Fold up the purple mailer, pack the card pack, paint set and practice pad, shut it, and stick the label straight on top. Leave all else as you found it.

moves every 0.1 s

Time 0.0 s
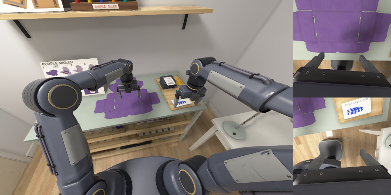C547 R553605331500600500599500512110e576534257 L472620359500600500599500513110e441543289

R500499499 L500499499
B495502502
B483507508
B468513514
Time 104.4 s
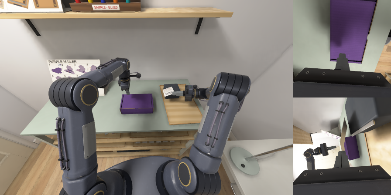C547 R543623371406524525522597489000e570554310 L466624372500600502503502400000e449548295

R436499482500501499500e477478485
R437499482500502500500e480481485 L499499499
R436499482
R436500481500501500500
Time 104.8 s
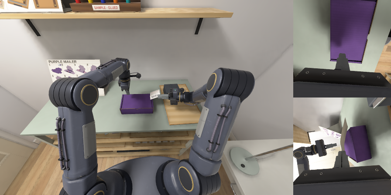C547 R517623364407524527521597488000e562546304 L466624372500600502503502400000e449548296

R437499482500501499500
R439503482500502499500 L510502502
R446509483e479498501 L528508507
R464519486500501500500e480506511 L542513512
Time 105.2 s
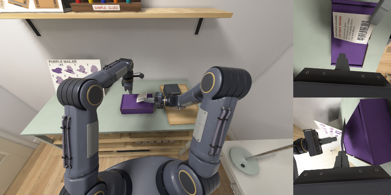C547 R494625357407525528522597488000e555543301 L473626374500600502503502400000e452549298

R482529489 L548514514
R497527493 L537510511
R501514496 L520505504
hold
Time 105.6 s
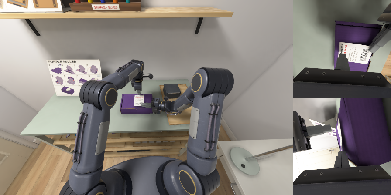C547 R491634355407524529522597488000e550547307 L485630378500600502503502400000e460556303

hold
hold
R499498500500500500514 L499510500
L500521500
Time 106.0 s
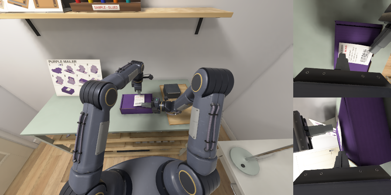C547 R491633355407524529522597488000e550547307 L485633378500600502503502400000e460557303

R499497499 L500523499
R500497499 L499516499
L499508499
L499505498
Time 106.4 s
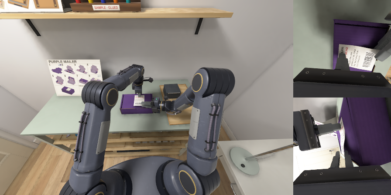C547 R491633355407524529522597488014e551547307 L486637378500600503503503400000e461558305

L499497496
L499491491e502493493
L500491483
L501498478
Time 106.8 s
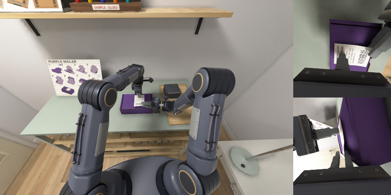C547 R491633355407524529522597488014e551547307 L486635373500600502503502400000e461555301

L500508484
R499499498 L499513493
R500498490 L499509498
R503494481 L499505498
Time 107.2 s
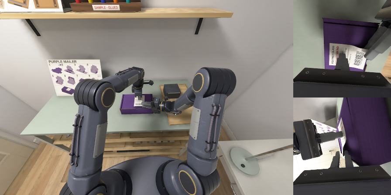C547 R491633354408525530522597488014e551546306 L486637370500600502503502400000e460552299

R512487476 L499498497
R523478479 L498491494
R531472485 L499491485
R534470487 L500499479
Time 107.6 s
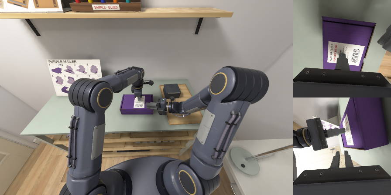C547 R501624346407524529522597488014e558540296 L486635366500600502503502400000e459550297

R536469488 L500508484
R534471489 L500512492
R521481492 L500509498
R508492496 L500505498
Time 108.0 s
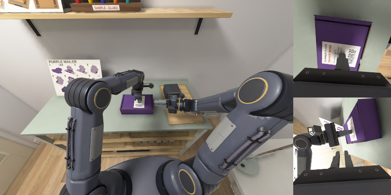C547 R512614343407524529522597488014e566535282 L486638364500600503503503400000e459548295

L500497495
L500490491
L500491484
L500499478
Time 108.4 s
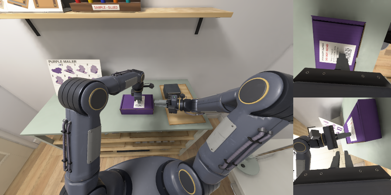C547 R512614342407524529522597488014e567535281 L486635359500600502503502400000e458546292

L500509483
L500512492
L499509498
L499504499
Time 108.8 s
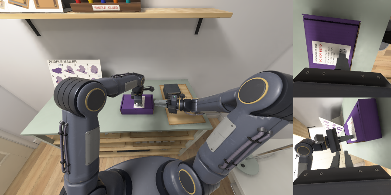C547 R512614343407524529522597488014e567535282 L486638357500600503503503400000e458544291

L499492499
L499480499
L500479499
L500489498
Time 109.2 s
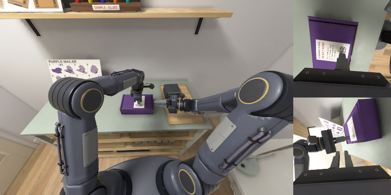C547 R512614343407524529522597488014e567535281 L486632356500600502503502400000e457543289

hold
hold
R499487485500500500536 L482487493500500500540
R499477472 L464475486500501500540e479484479
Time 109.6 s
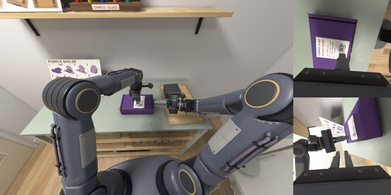C547 R512611339407524529521597488014e567535278 L482629354500600502503502400000e455542287

R499480475 L454468481501501500540
L455469482500501500540
L454471484500501500530
R499500500 L458473485
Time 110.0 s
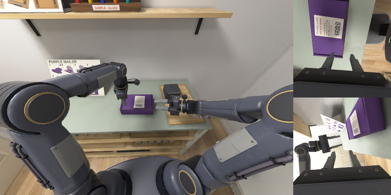C547 R512608335407524529522597488048e571533269 L464617348500600503501503400050e443536276

L473481488500501500500
R500499498 L489492494
hold
hold
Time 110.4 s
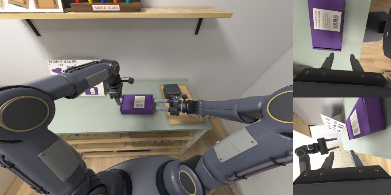C547 R512608335407524529522597488050e571533269 L459614346500600503500503400050e439534271

hold
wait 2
L501500499
hold
hold
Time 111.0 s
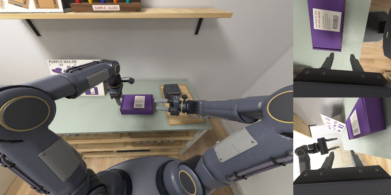C547 R512608335407524529522597488050e571533269 L459614346500600503501503400050e439534272

hold
hold
hold
hold
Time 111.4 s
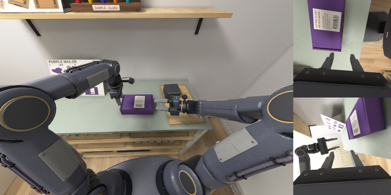C547 R512608335407524529522597488050e571533269 L459614346500600503501503400050e439534272

hold
hold
hold
hold
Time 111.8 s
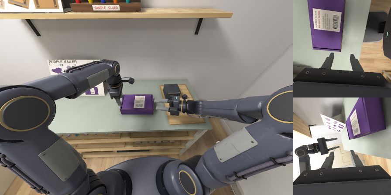C547 R512608335407524529522597488050e571533269 L459614346500600503501503400050e439534272

done
